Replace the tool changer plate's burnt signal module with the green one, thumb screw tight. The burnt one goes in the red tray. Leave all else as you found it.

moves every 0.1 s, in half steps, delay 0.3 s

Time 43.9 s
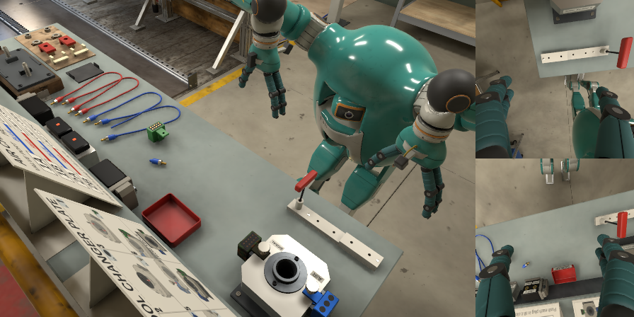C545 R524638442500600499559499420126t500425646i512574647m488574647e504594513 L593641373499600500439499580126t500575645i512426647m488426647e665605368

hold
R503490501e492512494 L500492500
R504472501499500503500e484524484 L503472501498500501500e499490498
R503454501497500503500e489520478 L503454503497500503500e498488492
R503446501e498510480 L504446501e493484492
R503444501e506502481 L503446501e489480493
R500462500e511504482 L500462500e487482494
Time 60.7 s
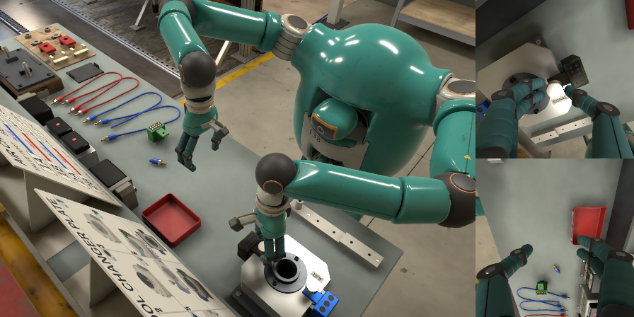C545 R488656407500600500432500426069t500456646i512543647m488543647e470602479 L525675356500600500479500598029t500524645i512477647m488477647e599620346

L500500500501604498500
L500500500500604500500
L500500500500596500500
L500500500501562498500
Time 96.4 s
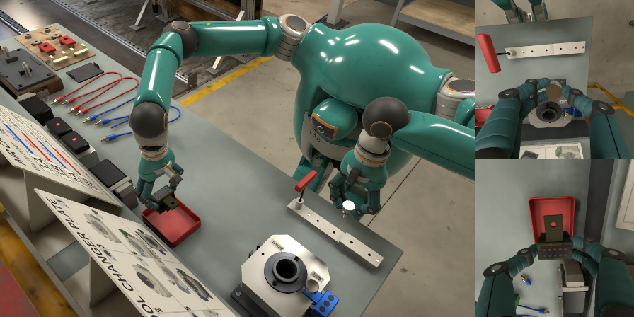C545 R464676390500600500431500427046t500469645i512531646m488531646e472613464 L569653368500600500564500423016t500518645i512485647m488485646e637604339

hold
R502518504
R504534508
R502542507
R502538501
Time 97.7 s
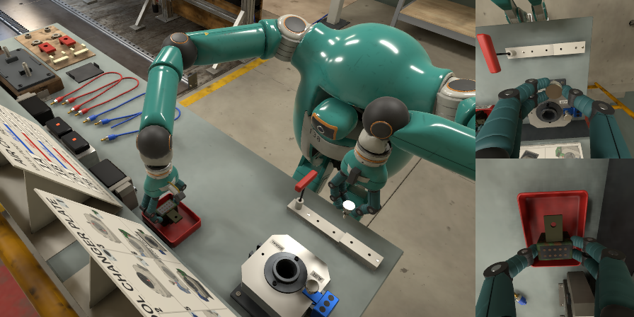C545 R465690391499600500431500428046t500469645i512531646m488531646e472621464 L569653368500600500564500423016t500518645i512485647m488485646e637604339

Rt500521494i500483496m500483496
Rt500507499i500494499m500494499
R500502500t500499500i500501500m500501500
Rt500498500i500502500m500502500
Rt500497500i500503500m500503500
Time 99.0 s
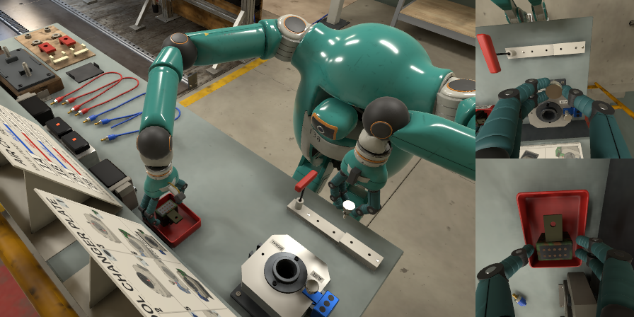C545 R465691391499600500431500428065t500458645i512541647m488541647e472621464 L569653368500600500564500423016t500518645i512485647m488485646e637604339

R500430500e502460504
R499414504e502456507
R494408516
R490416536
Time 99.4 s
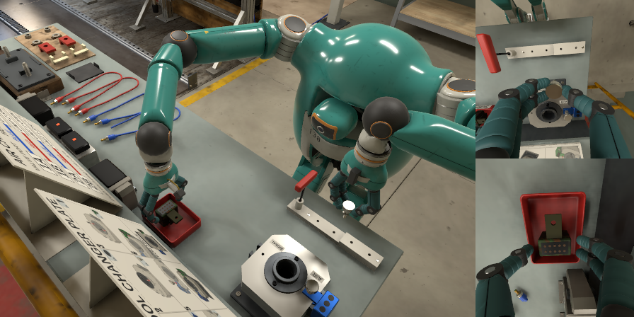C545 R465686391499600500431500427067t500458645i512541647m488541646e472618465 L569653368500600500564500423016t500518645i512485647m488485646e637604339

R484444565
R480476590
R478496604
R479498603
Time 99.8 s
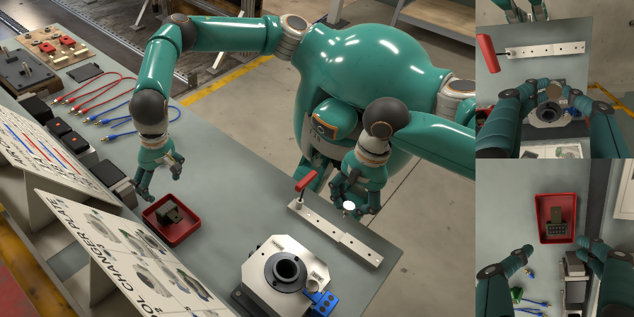C545 R464667395499600500431499428067t500458645i512541647m488542646e471609469 L569653368500600500564500423016t500518645i512485647m488485646e637604339

R478500601e500484597
R476500603501500498500
R478500601
R476502603
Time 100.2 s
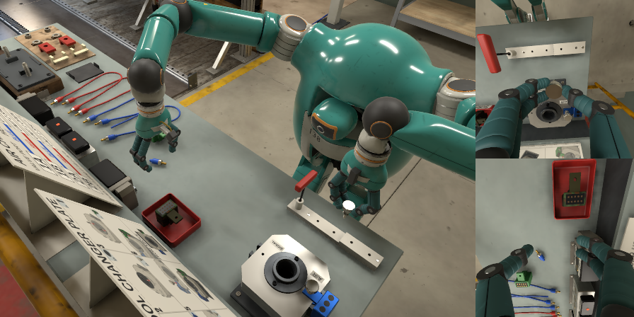C545 R460664416499600500431499428067t500458645i512541647m488542646e468607490 L569653368500600500564500423016t500518645i512485647m488485646e637604339

R478500601
R478500601
R478498601
R478500601
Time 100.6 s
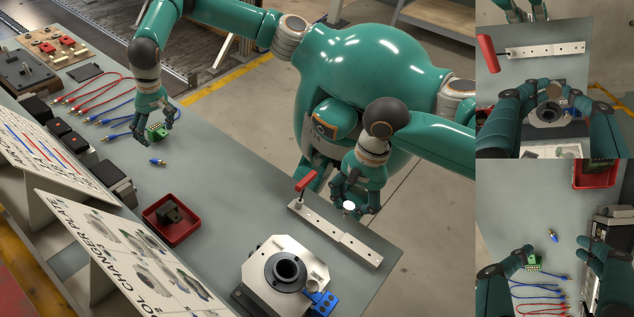C545 R455664438499600500431499427067t500458645i512541647m488542646e471604511 L569653368500600500564500423016t500518645i512485647m488485646e637604339

R481510591
R484522575
R490540546
R495554522
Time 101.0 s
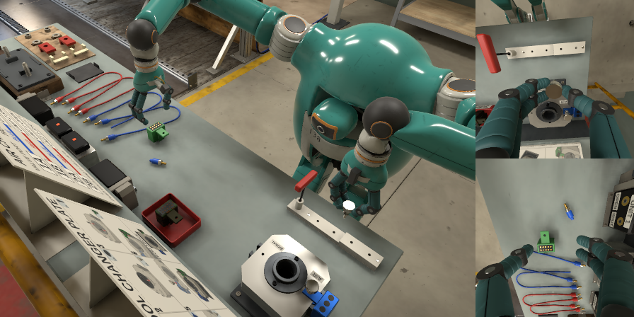C545 R450664460500600500431500427067t500458645i512541647m488542646e478602529 L569653368500600500564500423016t500518645i512485647m488485646e637604339

R498554506500502500500
R500542500
R500524500
R500508500
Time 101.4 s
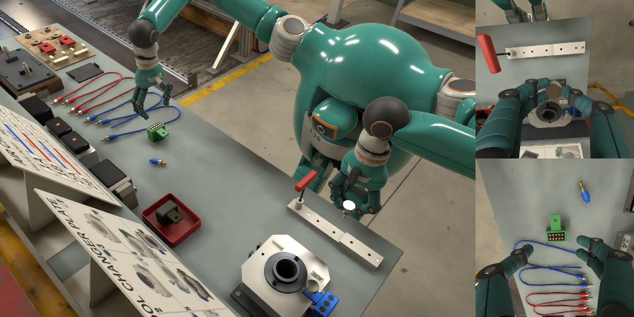C545 R448672472500600500431500427067t500458645i512541647m488542646e482601536 L569653368500600500564500423016t500518645i512485647m488485646e637604339

hold
hold
R495518503t500501500i500499500m500499500
R489536504
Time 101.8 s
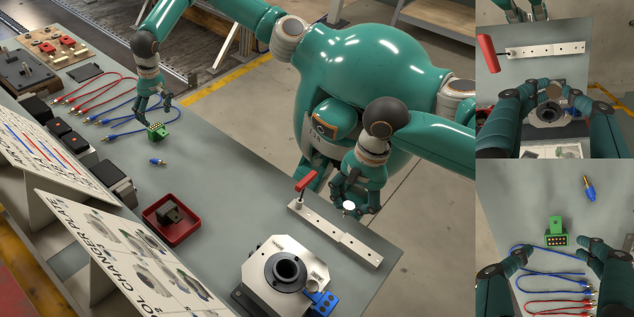C545 R448678472500600500431500428067t500458645i512541647m488542646e482602536 L569653368500600500564500423016t500518645i512485647m488485646e637604339

R490540502498498499500
R496538502
R500536500500500500500
R500536500
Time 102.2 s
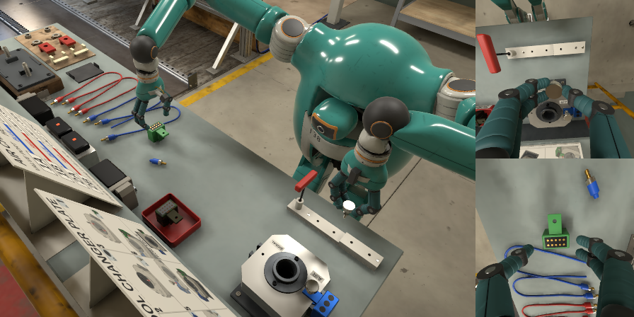C545 R446683472500600500431500428066t500458645i512541647m488541646e481603535 L569653368500600500564500423016t500518645i512485647m488485646e637604339

R500534500
R500530500
R500518500
hold
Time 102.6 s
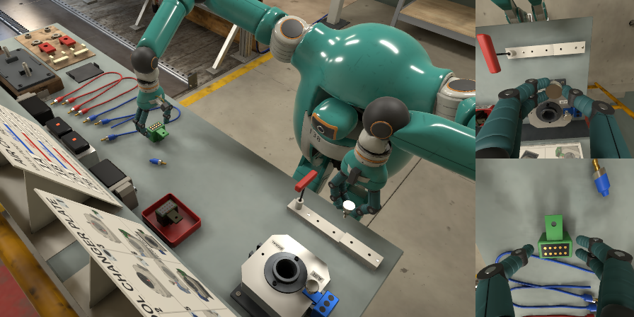C545 R446691472500600500431500428065t500458645i512541647m488541646e479605533 L569653368500600500564500423016t500518645i512485647m488485646e637604339

hold
Rt500504500i500496500m500496500
Rt500505500i500495500m500495500
Rt500505500i500495500m500495500
Rt500505500i500495500m500495500
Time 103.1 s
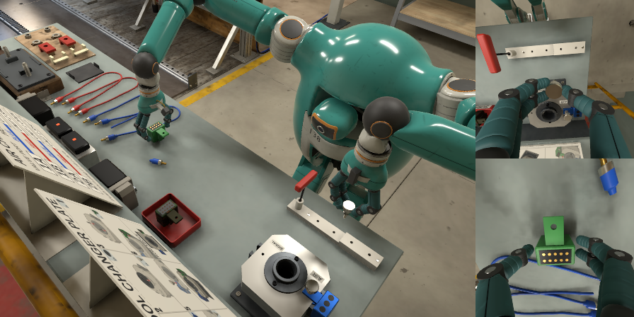C545 R446694472500600500431500428065t500458645i512541647m488541646e478606532 L569653368500600500564500423016t500518645i512485647m488485646e637604339

Rt500505500i500495500m500495500
Rt500505500i500495500m500495500
Rt500505500i500495500m500495500
Rt500505499i500496499
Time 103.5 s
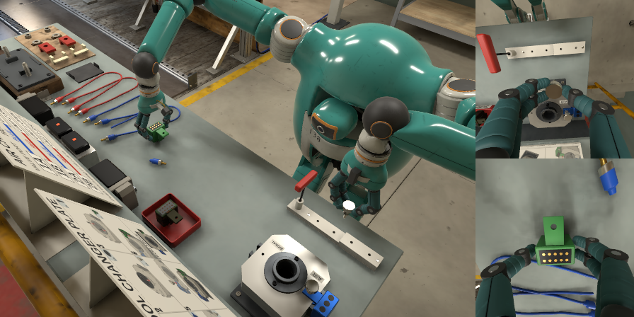C545 R446694472500600500431500428053t500465645i512535647m488535647e478606532 L569653368500600500564500423016t500518645i512485647m488485646e637604339

Rt500517495i500488497m500488497
Rt500527490i500479494m500479494
Rt500530489i500477493m500477493
Rt500530489i500476493m500476493
R500496500
R500480500
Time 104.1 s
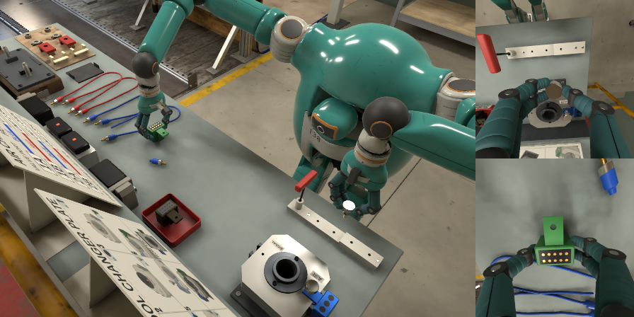C545 R446694472500600500431500428046t500469645i512532646m488532646e478606532 L569653368500600500564500423016t500518645i512485647m488485646e637604339

R500462500
R500448500
R500438500
R500420500
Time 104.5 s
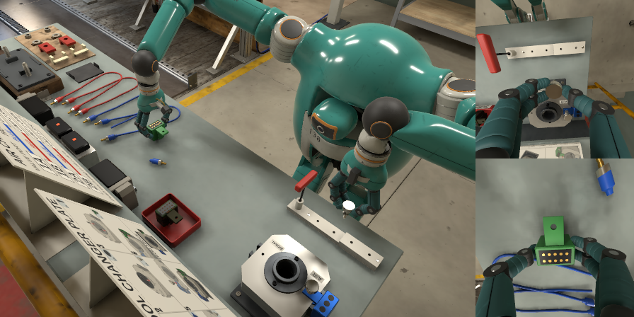C545 R446692472500600500431500428046t500469645i512532646m488532646e479606533 L569653368500600500564500423016t500518645i512485647m488485646e637604339

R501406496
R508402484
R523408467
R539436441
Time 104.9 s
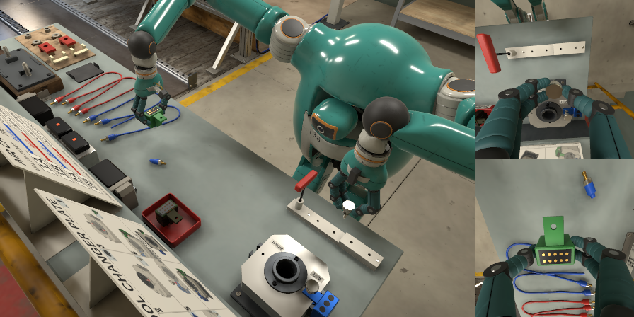C545 R446677472500600500431500428045t500469645i512532646m488532646e481603535 L569653368500600500564500423016t500518645i512485647m488485646e637604339

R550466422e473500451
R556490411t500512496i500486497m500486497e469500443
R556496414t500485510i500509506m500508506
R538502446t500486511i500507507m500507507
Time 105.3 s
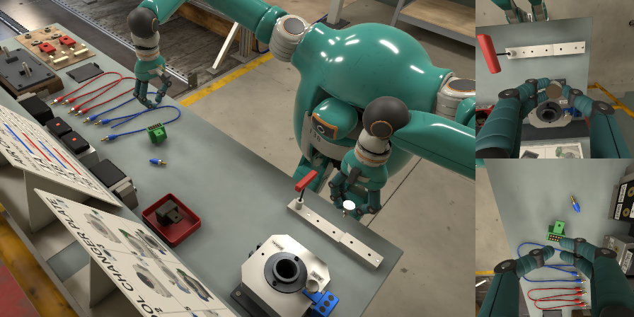C545 R452660463500600499431500428000t500494636i512512641m488512641e481601533 L569653368500600500564500423016t500518645i512485647m488485646e637604339

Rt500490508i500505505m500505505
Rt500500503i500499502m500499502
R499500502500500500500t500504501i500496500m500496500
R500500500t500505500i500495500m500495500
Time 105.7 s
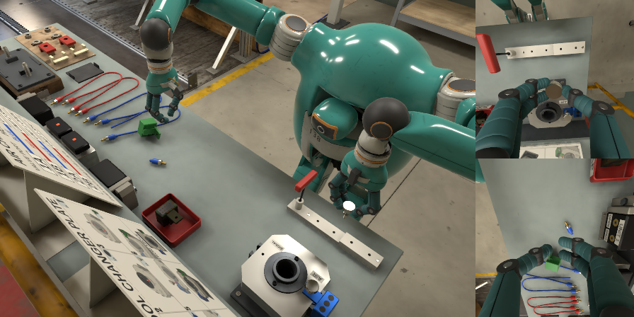C545 R461659448500600500431500428011t500486644i512515646m488514646e475601522 L569653368500600500564500423016t500518645i512485647m488485646e637604339

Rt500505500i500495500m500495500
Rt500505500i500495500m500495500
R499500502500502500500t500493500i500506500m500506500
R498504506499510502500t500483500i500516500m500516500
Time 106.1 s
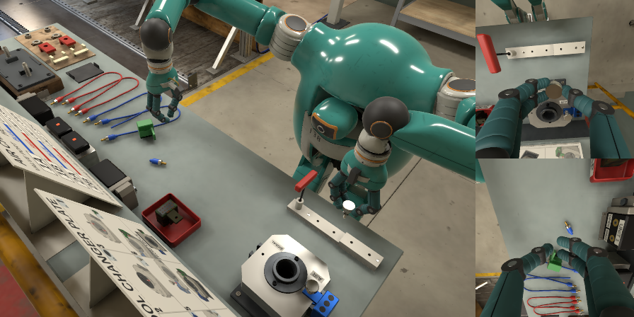C545 R461659448500600500431500428003t500490646i512511647m488510647e475602522 L569653368500600500564500423016t500518645i512485647m488485646e637604339

R494508510498518506500t500475500i500523500m500524500
R490508515496526507500t500477500i500523500m500524500
R486510520496532507500
R488512521494536508500 L500500500
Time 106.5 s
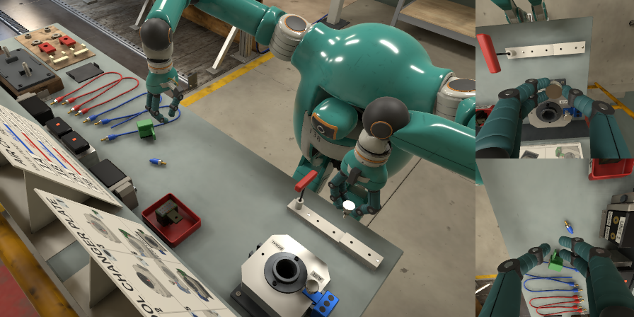C545 R461660449499600500427499431020t500481646i512518647m488518647e475601522 L569653368500600500564500423016t500518645i512485647m488485646e637604339

R488512521494536508500
R486512523494536508500m500501500
R488512521494536508500
R488512521492536506500
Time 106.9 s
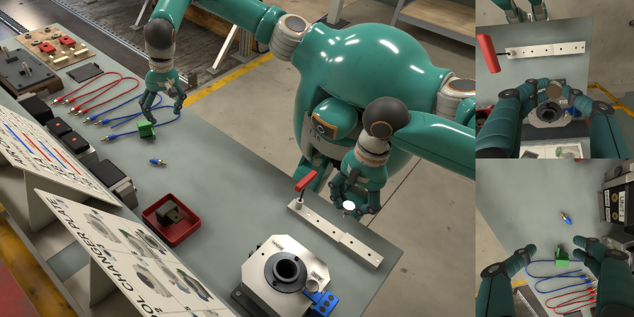C545 R458662453493600497413492451058t500462646i512537647m488537647e477601527 L569653368500600500564500423016t500518645i512485647m488485646e637604339

R486512523491534508500
R486510523491534508500
R488512521491536508500
R486512520489536507500
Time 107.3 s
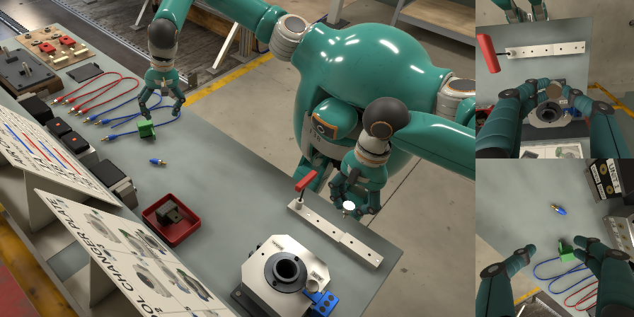C545 R455665458486599494404485476058t500462646i512537647m488538647e480601532 L569653368500600500564500423016t500518645i512485647m488485646e637604339

R488512521491534505500
R486512523489534504500
R488512521488534505500
R488510521486534507500
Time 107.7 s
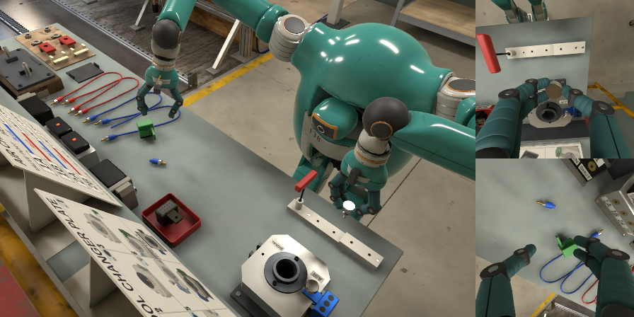C545 R452667462479597492402479503058t500462646i512537647m488538647e484600538 L569653368500600500564500423016t500518645i512485647m488485646e637604339

R488512521488534505500
R486512520486534504500
R486512520486534504500
R488510521485534506500
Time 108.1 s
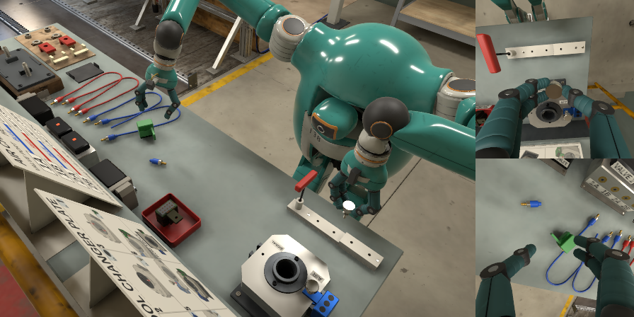C545 R449669467473595489408477530058t500462646i512537647m488538647e488599542 L569653368500600500564500423016t500518645i512485647m488485646e637604339

R488512521485534506500
R488514521485532503500e516502518
R488514521485532503500
R489514517482534503500
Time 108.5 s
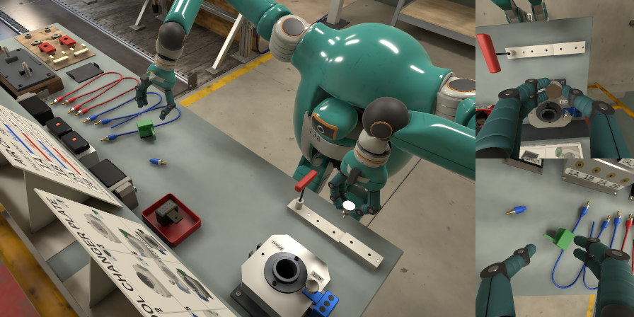C545 R446672471466593486419479555058t500462646i512537647m488538647e491598546 L569653368500600500564500423016t500518645i512485647m488485646e637604339

R493518512482534503500
R496522507482532503500
R498524506482530503500
R500524503482528503500
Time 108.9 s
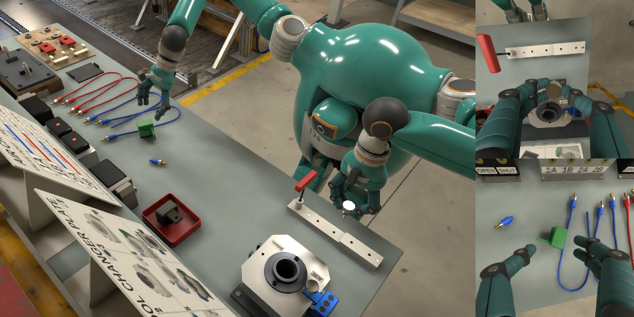C545 R443675475460590484436486576058t500462646i512537647m488538647e494598549 L569653368500600500564500423016t500518645i512485647m488485646e637604339

R502522501485526503500
R500516500487520503500 Li500520491
R500512500492514501500
hold
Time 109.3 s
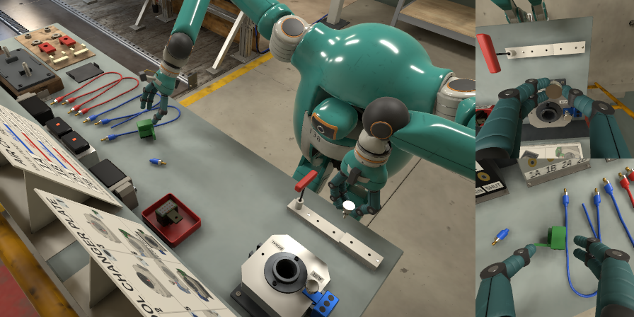C545 R443680476455587481455496589058t500462646i512537647m488538647e495597550 L569653368500600500564500423016t500518645i512485647m488485646e637604339

hold
hold
R490516499500498500500
R481532497
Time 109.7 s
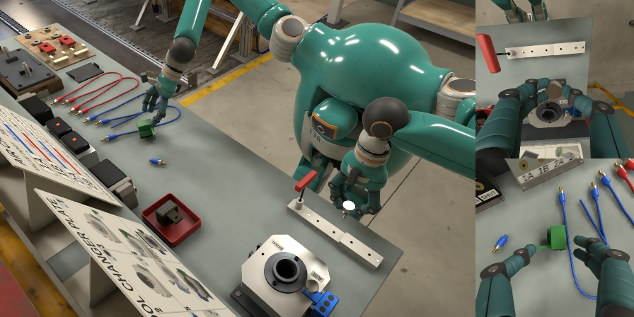C545 R443682476452586481463500593058t500462646i512537647m488538647e495598549 L569653368500600500564500423016t500518645i512485647m488485646e637604339

R478538495
R480536493
R481534495
R485528493
